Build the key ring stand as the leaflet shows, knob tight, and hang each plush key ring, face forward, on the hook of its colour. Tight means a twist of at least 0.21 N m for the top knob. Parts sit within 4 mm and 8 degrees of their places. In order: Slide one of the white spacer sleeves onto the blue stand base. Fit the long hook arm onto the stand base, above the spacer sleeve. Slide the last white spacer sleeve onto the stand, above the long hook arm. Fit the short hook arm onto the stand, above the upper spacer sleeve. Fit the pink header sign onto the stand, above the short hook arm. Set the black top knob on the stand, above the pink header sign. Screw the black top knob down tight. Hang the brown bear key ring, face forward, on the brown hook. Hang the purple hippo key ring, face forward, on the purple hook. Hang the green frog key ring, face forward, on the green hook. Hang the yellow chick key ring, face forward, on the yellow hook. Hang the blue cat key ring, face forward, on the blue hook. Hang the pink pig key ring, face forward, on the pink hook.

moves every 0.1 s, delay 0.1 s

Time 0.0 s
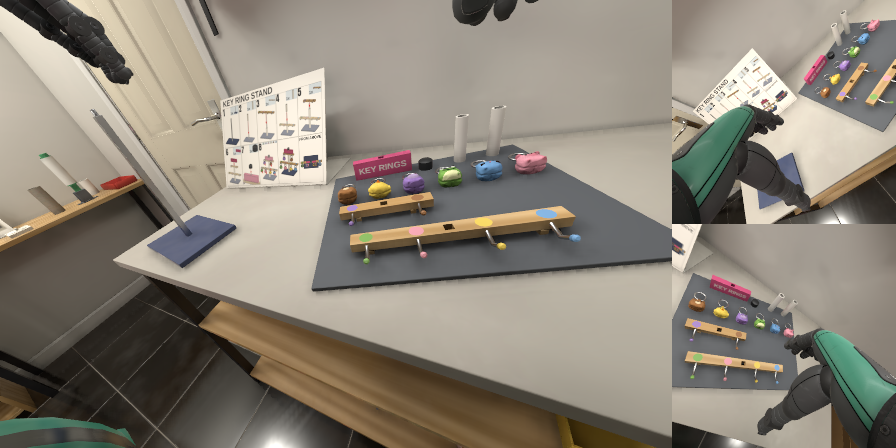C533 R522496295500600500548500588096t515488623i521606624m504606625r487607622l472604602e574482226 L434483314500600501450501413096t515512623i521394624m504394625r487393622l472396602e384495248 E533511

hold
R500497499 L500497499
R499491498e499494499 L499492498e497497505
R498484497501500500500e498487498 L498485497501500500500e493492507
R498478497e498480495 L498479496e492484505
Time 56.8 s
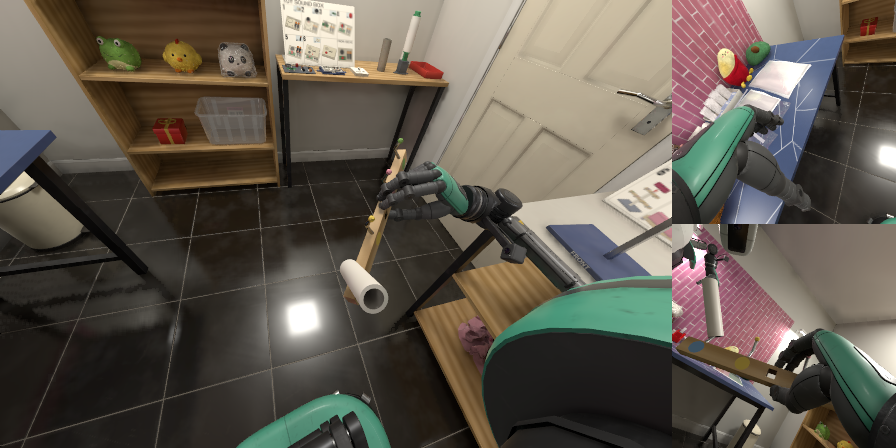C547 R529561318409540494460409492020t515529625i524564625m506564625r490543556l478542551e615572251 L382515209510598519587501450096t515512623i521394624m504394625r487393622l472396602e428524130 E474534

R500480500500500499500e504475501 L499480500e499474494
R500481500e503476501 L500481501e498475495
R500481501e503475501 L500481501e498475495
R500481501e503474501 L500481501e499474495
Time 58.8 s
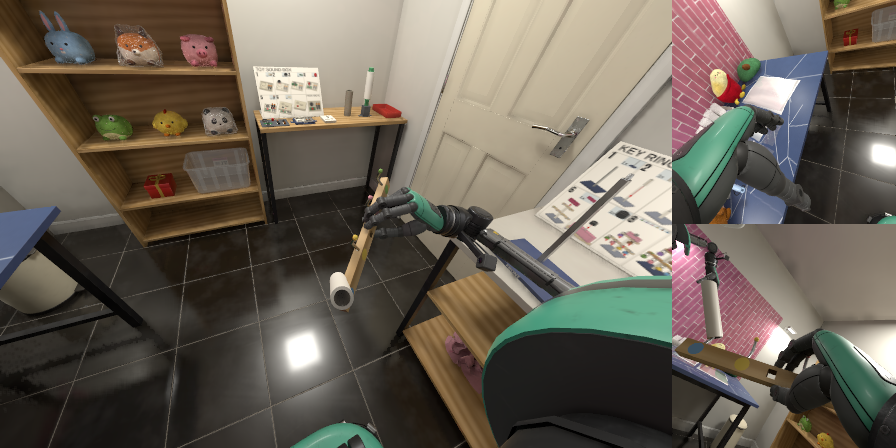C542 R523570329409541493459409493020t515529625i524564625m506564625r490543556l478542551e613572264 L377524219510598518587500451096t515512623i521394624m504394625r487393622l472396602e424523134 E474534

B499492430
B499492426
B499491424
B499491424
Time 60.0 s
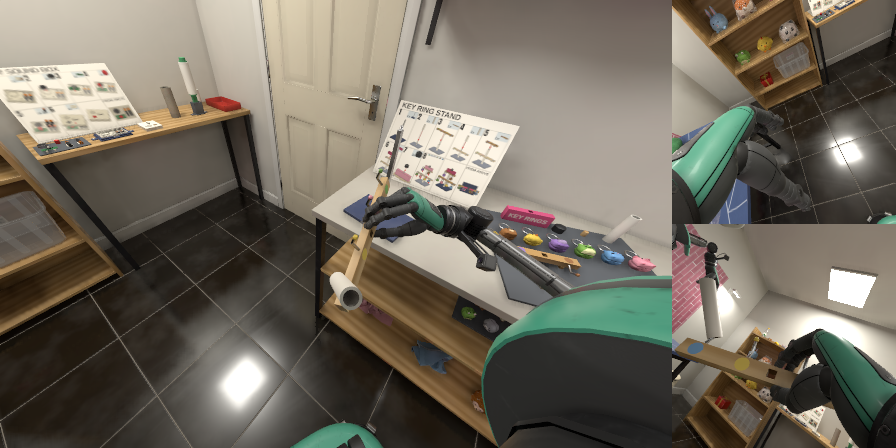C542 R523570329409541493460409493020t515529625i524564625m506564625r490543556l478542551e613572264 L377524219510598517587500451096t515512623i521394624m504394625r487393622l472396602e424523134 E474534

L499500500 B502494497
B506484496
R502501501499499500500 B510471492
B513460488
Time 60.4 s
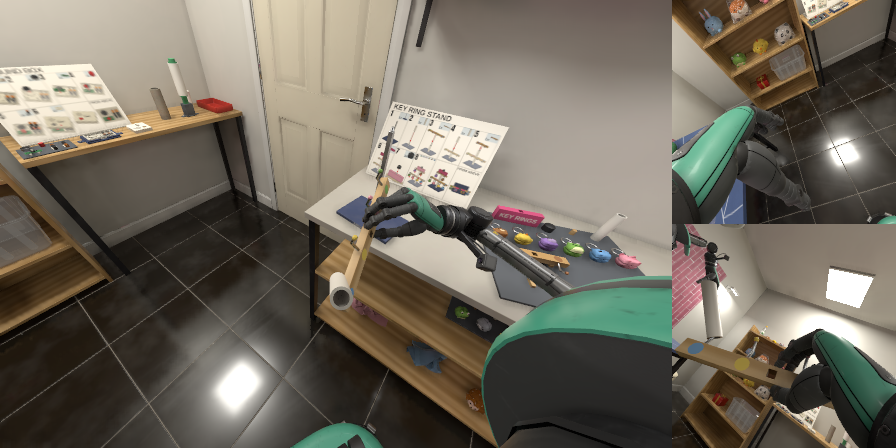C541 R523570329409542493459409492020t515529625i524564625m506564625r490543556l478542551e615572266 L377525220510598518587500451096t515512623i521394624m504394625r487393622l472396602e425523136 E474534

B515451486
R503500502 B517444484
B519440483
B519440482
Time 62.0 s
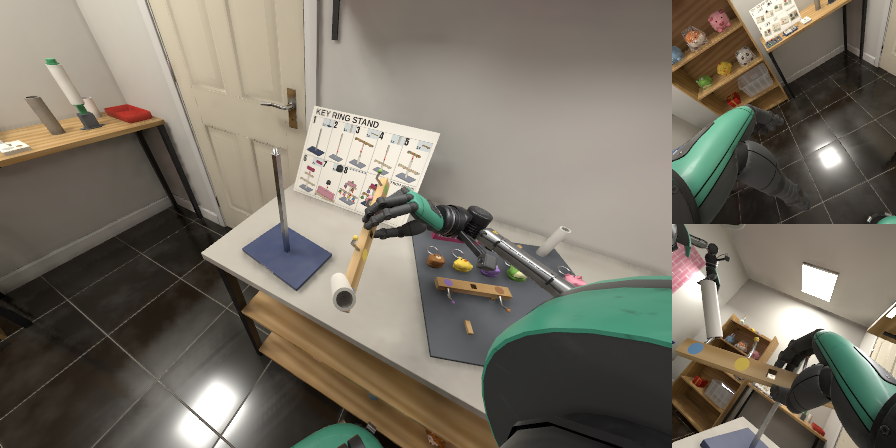C542 R523570329409541492459409493020t515529625i524564625m506564625r490543556l478542551e613572265 L377524220510598518587500451096t515512623i521394624m504394625r487393622l472396602e424523134 E474534

hold
hold
hold
hold
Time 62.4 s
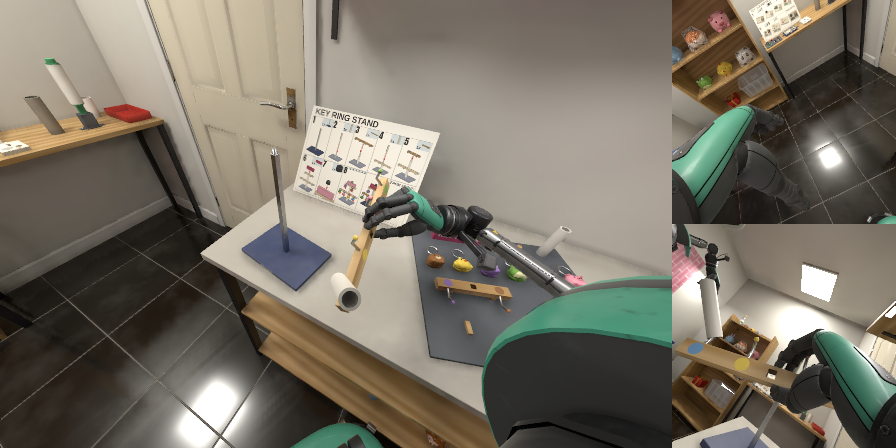C542 R523570329409541492459409493020t515529625i524564625m506564625r490543556l478542551e613572265 L377524220510598518587500451096t515512623i521394624m504394625r487393622l472396602e424523134 E474534

R501501510500499498500
R501502521501498496500
R500503532502497494500
R500505540502497493500
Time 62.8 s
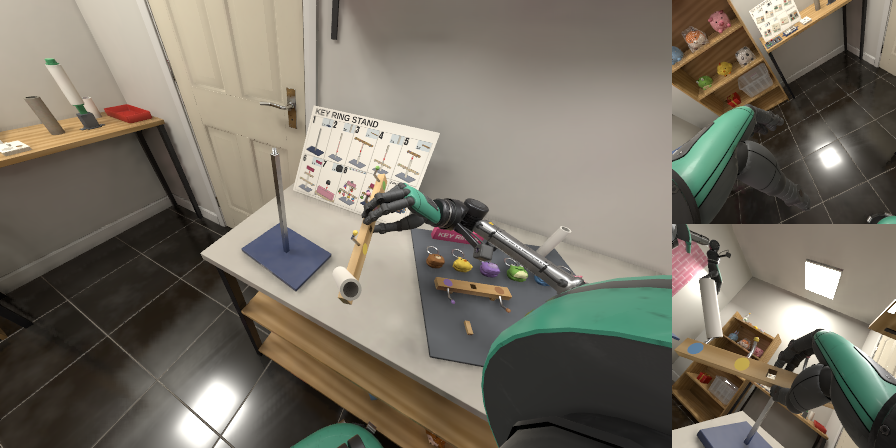C542 R523571337412546490455411490020t515529625i524564625m506564625r490543556l478542551e612568274 L377524220510598518587500451096t515512623i521394624m504394625r487393622l472396602e424523134 E474534

R502505545503498492500
R504505545504498490500e480495539
R506505542504498489500
R507507537505499488500
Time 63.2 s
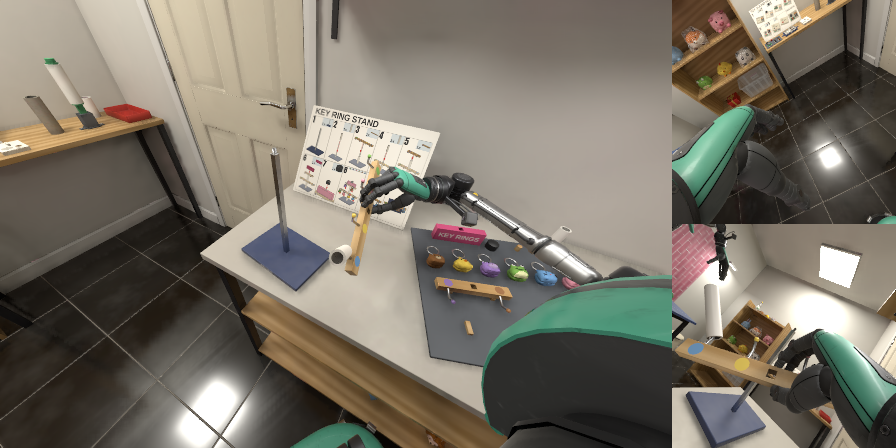C542 R525575356419558489444419484020t515529625i524564625m506564625r490543556l478542551e604565291 L377524219510598518587500451096t515512623i521394624m504394625r487393622l472396602e424523134 E474534

R510507529506500487500
R512507521506502487500
R514508513507503487500
R515508507507503487500
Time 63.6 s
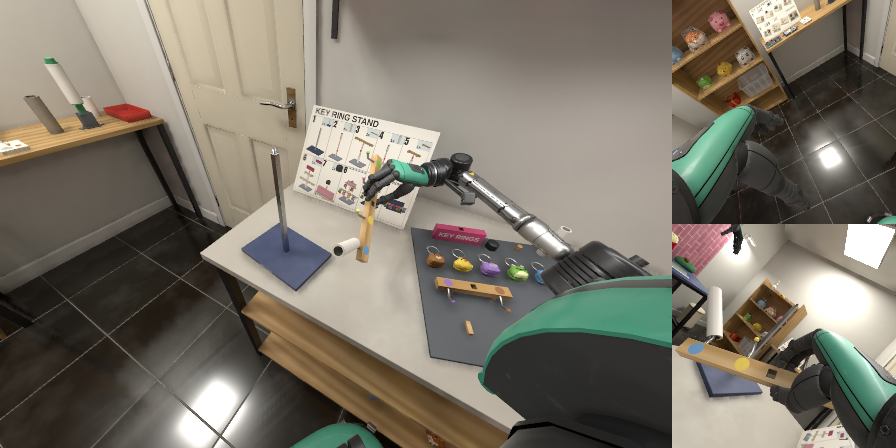C542 R530579366432573496429433478020t515529625i524564625m506564625r490543556l478542551e601562297 L377524219510598518587500451096t515512623i521394624m504394625r487393622l472396602e424523134 E474534

R515508504507503487500t506531487
R514509502506503488500
R513508501506503488500
R511506502506502488500
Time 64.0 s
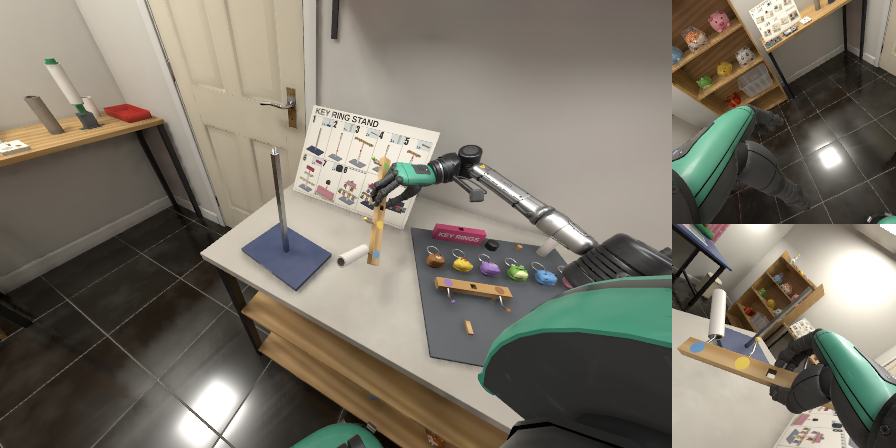C542 R536584367447585506417450476020t516529624i524564625m506564625r490543556l478542551e605556295 L377524220510598518587500451096t515512623i521394624m504394625r487393622l472396602e424523134 E474534

R509504501506502487500
R507503501506502487500t504530488i497484494
R505501501505501487500
R503499500505500487500
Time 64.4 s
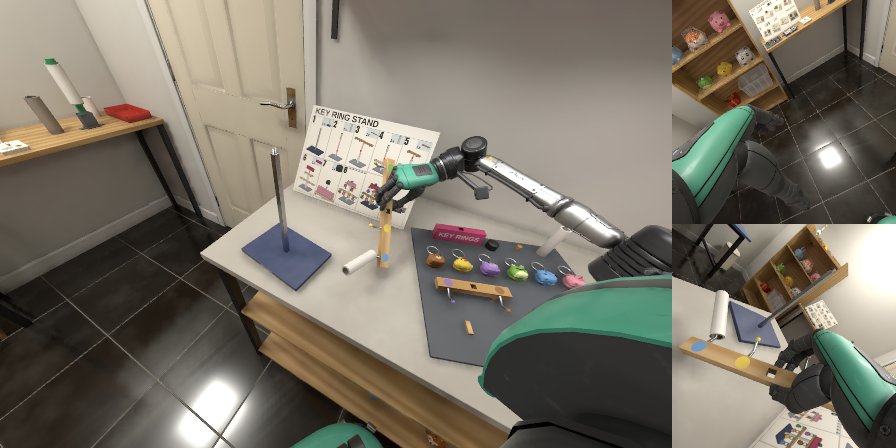C542 R540586368462592514409467474020t517529624i524565625m506564625r490543556l478542551e608551294 L377524220510598518587500451096t515512623i521394624m504394625r487393622l472396602e424523134 E474534

R501499500505500487500
R500499500505500487500
R497499499505500487500
R494500498505499487500t502530488
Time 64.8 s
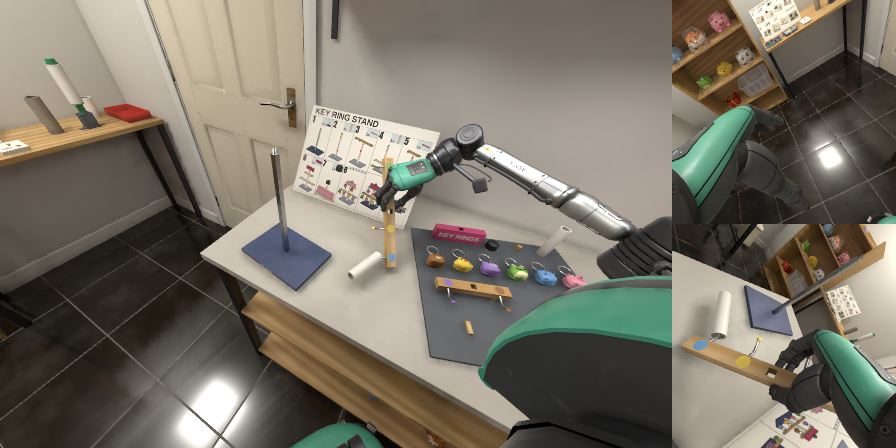C542 R541586369484596523404490472020t517529624i523565625m506564625r490543556l478542551e608548294 L377524220510598518587500451096t515512623i521394624m504394625r487393622l472396602e424523134 E474534

R491500497505498487500
R489500496505497487500
R488500496505497487500
R489500496505498488500
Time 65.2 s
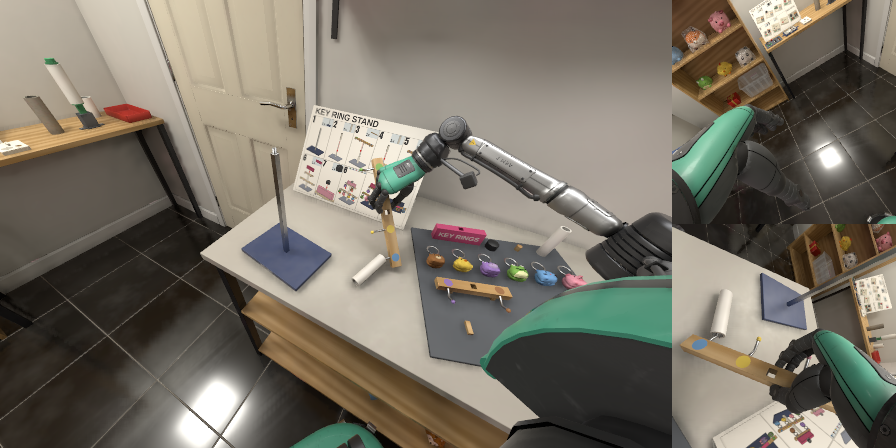C542 R537586368502595530406511469020t516529624i523565625m506564625r490543556l478542551e606549297 L377524220510598518587500451096t515512623i521394624m504394625r487393622l472396602e424523134 E474534

R490499497505498490500
R492500498504498491500
R494500498503499493500
R495500498502499496500
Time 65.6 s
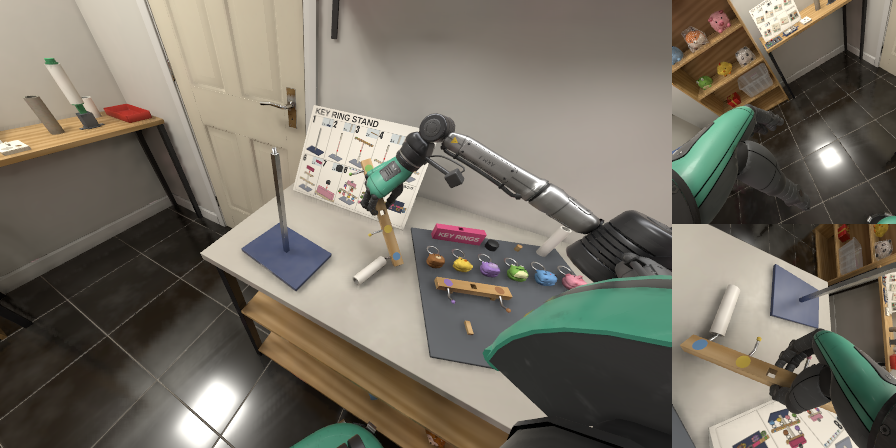C542 R534586367514592536409526468020t516529624i523565625m506564625r490543556l478542551e603551300 L377524220510598518587500451096t515512623i521394624m504394625r487393622l472396602e424523134 E474534

R498499499500499498500
hold
R500500500500500500500t501530488
hold
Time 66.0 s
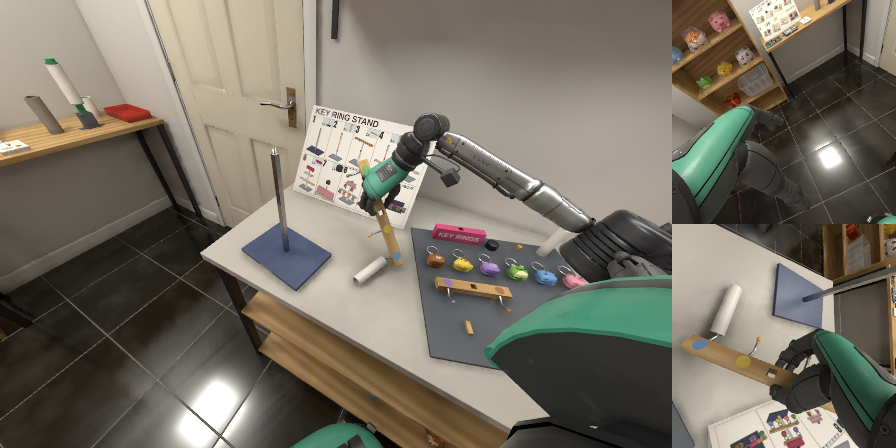C542 R534586367515592537410528467020t516529624i523565625m506564625r490543556l478542551e602551301 L377524220510598518587500451096t515512623i521394624m504394625r487393622l472396602e424523134 E474534

hold
hold
R497500499501500497500
R494502499501500493500
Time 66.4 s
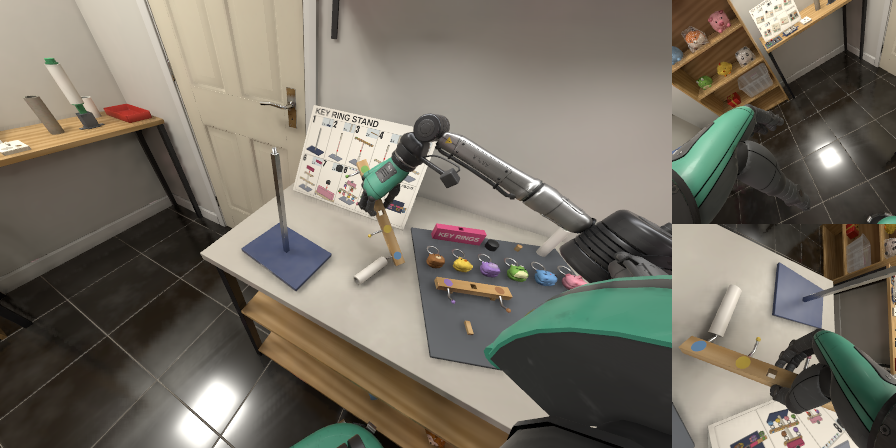C542 R533587367517591537410530467020t515529624i523565625m506564625r490543556l478542551e601551301 L377524220510598518587500451096t515512623i521394624m504394625r487393622l472396602e424523134 E474534

R492502499501500492500
R492502499502500492500
R494501499502501493500
R497501500501501494500
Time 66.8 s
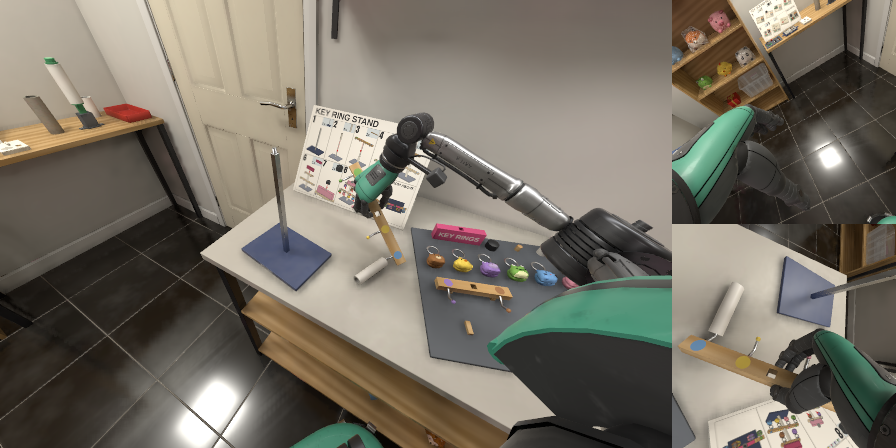C542 R530588366527588539414541469020t515529624i523565625m506564625r490543556l478542551e597553304 L377524220510598518587500451096t515512623i521394624m504394625r487393622l472396602e424523134 E474534

R502500503501500496500
R506499506
R509499507500500499500
R509498507
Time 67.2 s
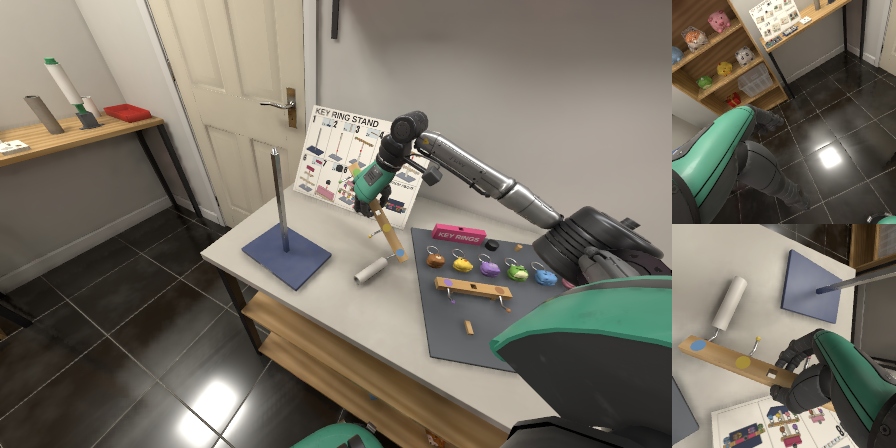C542 R533588368531586540416544469020t515529624i523565625m506564625r490543556l478542551e596553305 L377524220510598518587500451096t515512623i521394624m504394625r487393622l472396602e424523134 E474534

R509493507
R509487506500500501500
R512480504499499503500
R515476498497498503500
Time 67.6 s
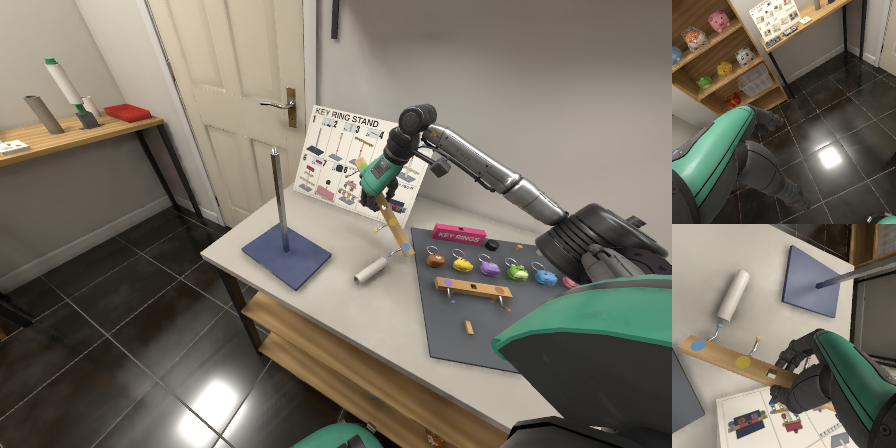C542 R537583371529587539415543468020t515529624i523565625m506564625r490543556l478542551e597551305 L377524219510598518587500451096t515512623i521394624m504394625r487393622l472396602e424523134 E474534

R522481483492496502500
R529490467488493500500
R533498456486490498500
R534502450485488497500
